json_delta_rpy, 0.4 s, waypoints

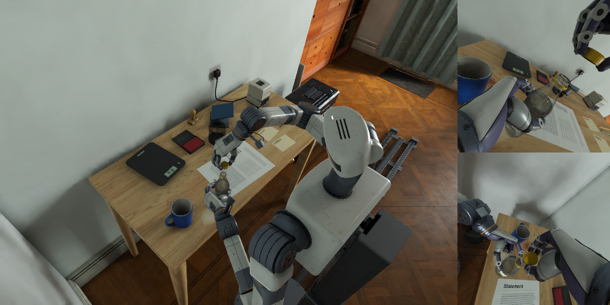R 446 32 284, 0 0 -100, 35 94 0, 25, tips 15 24 124, 24 64 125, 5 64 125, -10 42 56, -22 42 51. L 444 39 134, 37 -86 -35, -92 -40 0, 55, tips 15 -12 124, 23 -81 125, 6 -82 125, -10 -43 56, -22 -42 51. Base. Camera -51 565 1145, 45 -50 -73, -69 -72 7

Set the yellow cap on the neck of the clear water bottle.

{"right": {"position": {"x": -0.7, "y": 0.5, "z": -9.4}, "rotation": {"roll": 0.1, "pitch": 0.0, "yaw": 0.8}, "grip": 0.11, "thumb": {"thumb_x": 1.1, "thumb_y": 13.1, "thumb_z": -2.8}, "index": {"index_x": -0.8, "index_y": -5.3, "index_z": -1.5}, "middle": {"middle_x": 0.8, "middle_y": -5.5, "middle_z": -2.3}, "ring": {"ring_x": -0.1, "ring_y": 0.2, "ring_z": -0.3}, "little": {"little_x": 0.5, "little_y": -0.4, "little_z": 0.4}}, "left": {"position": {"x": 0.0, "y": 0.0, "z": -10.2}, "rotation": {"roll": -0.1, "pitch": 0.0, "yaw": -0.1}, "grip": 0.42, "thumb": {"thumb_x": 2.1, "thumb_y": -21.2, "thumb_z": -3.1}, "index": {"index_x": -0.5, "index_y": 10.8, "index_z": -1.0}, "middle": {"middle_x": -0.2, "middle_y": 10.0, "middle_z": -2.0}, "ring": {"ring_x": -0.3, "ring_y": 0.6, "ring_z": 0.1}, "little": {"little_x": 0.5, "little_y": 0.4, "little_z": 0.4}}, "base": {"forward": 0.0, "left": -0.2, "turn_left": 0.0}}
